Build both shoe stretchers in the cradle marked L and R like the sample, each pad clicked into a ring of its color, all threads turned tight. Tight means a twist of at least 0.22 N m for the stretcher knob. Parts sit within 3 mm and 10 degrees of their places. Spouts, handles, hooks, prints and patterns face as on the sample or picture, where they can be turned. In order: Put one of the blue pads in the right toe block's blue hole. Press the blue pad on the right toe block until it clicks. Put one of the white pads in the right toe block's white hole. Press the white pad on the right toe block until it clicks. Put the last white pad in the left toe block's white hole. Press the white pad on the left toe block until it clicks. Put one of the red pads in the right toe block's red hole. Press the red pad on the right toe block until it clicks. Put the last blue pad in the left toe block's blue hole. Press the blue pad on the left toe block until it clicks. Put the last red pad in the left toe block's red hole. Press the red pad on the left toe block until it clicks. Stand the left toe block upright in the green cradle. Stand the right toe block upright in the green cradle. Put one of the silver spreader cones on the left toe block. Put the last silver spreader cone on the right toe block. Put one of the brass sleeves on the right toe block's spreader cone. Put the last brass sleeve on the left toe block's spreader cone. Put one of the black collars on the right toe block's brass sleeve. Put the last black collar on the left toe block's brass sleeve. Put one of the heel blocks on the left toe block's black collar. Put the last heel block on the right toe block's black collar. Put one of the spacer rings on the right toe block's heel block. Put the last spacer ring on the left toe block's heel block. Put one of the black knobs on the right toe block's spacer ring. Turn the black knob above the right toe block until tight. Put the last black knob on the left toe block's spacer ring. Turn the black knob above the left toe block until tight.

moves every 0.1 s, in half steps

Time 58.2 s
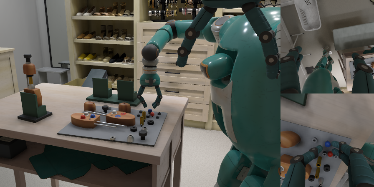C518 R514602529501600501600499508022t500479645i512519646m488519647e544523593 L538519355500600500414500551126t500575645i512426647m488426647e603490334

R500528500
R500524500
R500516500499500502500e497502497
hold
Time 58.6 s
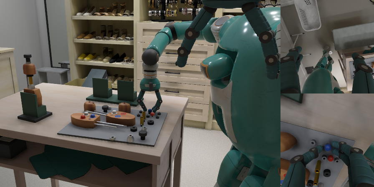C518 R514607529500600501600500508022t500479645i512519646m488519647e544525593 L538519355500600500414500551126t500575645i512426647m488426647e603490334

hold
R500500500
hold
Rt500504500i500497500m500495499
Ri500496500m500494499
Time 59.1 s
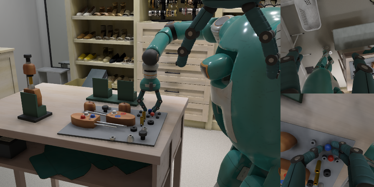C518 R514607529500600501600500508019t500481645i512518646m488517647e544525593 L538519355500600500414500551126t500575645i512426647m488426647e603490334

Rt500504500i500496500m500494500
Rt500504500i500496500m500495500
Rt500504500i500496500m500496500
Rt500504500i500496500m500495500
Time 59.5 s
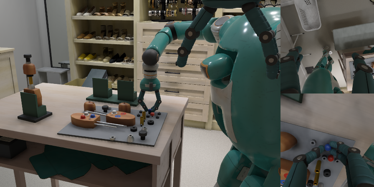C518 R514607529500600501600500508011t500485645i512514646m488513647e544525593 L538519355500600500414500551126t500575645i512426647m488426647e603490334

Rt500499500i500495500m500500499
Rt500502499i500499499m500498499
Rt500506497i500497498m500495498
Rt500510496i500496498m500493498
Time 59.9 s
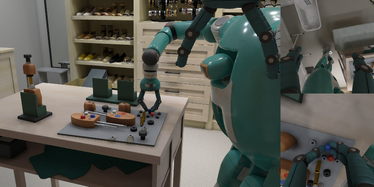C518 R514607529500600501600500508010t500485645i512512646m488512646e544525593 L538519355500600500414500551126t500575645i512426647m488426647e603490334

Rt500508497m500495498
hold
Rt500506498m500495498
hold
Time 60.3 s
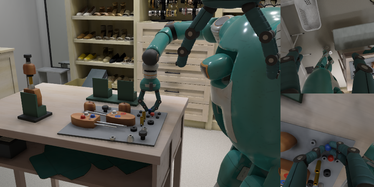C518 R514607529500600501600500508009t500486645i512512646m488512646e544525593 L538519355500600500414500551126t500575645i512426647m488426647e603490334

hold
R500490500
R498478499
R499464498501502498500
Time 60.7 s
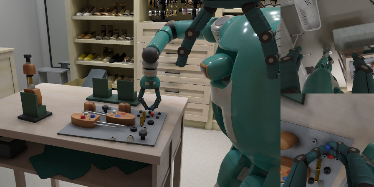C518 R514604529500600501600500508009t500486645i512512646m488512646e544524593 L538519355500600500414500551126t500575645i512426647m488426647e603490334

R495454495
R476452481500504500500
R458458464500508500500
R441470449500510500500
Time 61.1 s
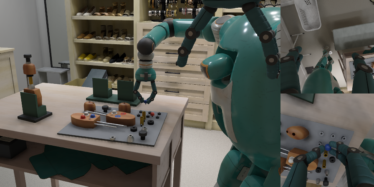C518 R507594524500600501600500503009t500486645i512512646m488512646e540521590 L538519355500600500414500551126t500575645i512426647m488426647e603490334

R431482440500510500500
R427490434500510500500
R425496434500510500500
R426504436499510502500
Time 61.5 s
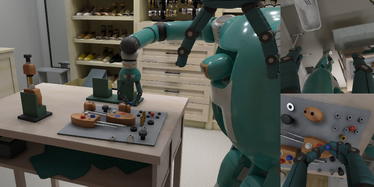C518 R493592511501600501600499496009t500486645i512512646m488512646e527524576 L538519355500600500414500551126t500575645i512426647m488426647e603490334

R433510442499508502500t500507498i500495498m500494498
R448512455499506502500i500494498
R465512470499506502500t500509497m500493498
R479510484i500493497m500493497
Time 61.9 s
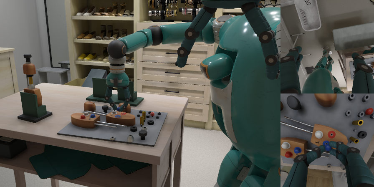C518 R480595501501600501600499490008t500487645i512512646m488512647e520528563 L538519355500600500414500551126t500575645i512426647m488426647e603490334

R492506492m500492497
R497502497500500500500
R498502499
hold
hold
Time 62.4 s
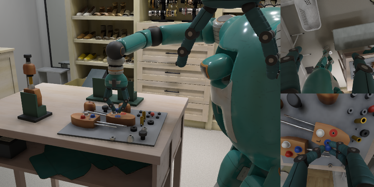C518 R479596500501600501600500490008t500486645i512512646m488512646e519528562 L538519355500600500414500551126t500575645i512426647m488426647e603490334

hold
R500502500
R500504500
R500506500e500496500
R501508502501500502500
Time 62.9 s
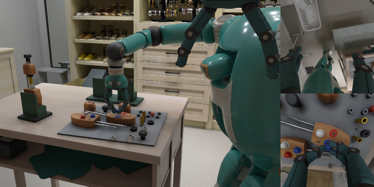C518 R479597500500600501600500490008t500486645i512512646m488512646e519528562 L538519355500600500414500551126t500575645i512426647m488426647e603490334

R499508502
R500510500
R500510500
R500510500
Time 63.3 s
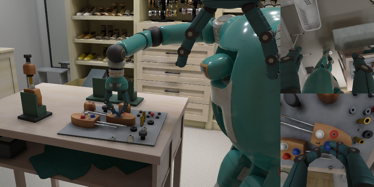C518 R479599501500600502600501490008t500486645i512512646m488512646e519529562 L538519355500600500414500551126t500575645i512426647m488426647e603490334

R500510500
R500508500
R500504500
R500502500t500508497i500495498m500493498
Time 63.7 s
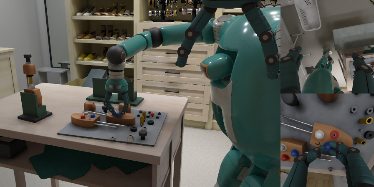C518 R479600501500600502600501490008t500486645i512512646m488512646e519530561 L538519355500600500414500551126t500575645i512426647m488426647e603490334

Rt500506498i500496499m500495499
Rm500495498
Rm500494498
R500500500500502500500t500503499i500497499m500497499
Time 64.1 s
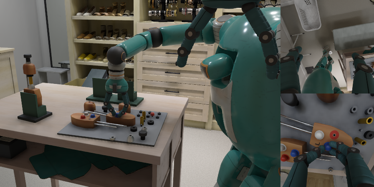C518 R480600501500600502600501490009t500486645i512513646m488512647e519530561 L538519355500600500414500551126t500575645i512426647m488426647e603490334

R500500500500504500500t500501500i500500499m500500501
R500500500500504500500t500499500i500501500m500502500
Rt500497500i500503500m500503500
R500496500t500496499i500504500m500504499
